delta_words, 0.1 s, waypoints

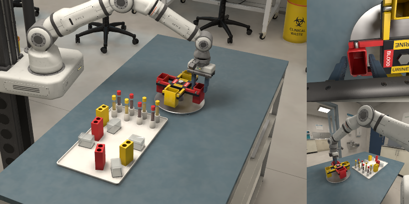R 231 993 1727, 0 100 0, -88 0 47, 46. Base. Camera 1093, 2 53 85, 100 -3 0

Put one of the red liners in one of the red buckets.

R left 3 up 26 near 1 B500500500
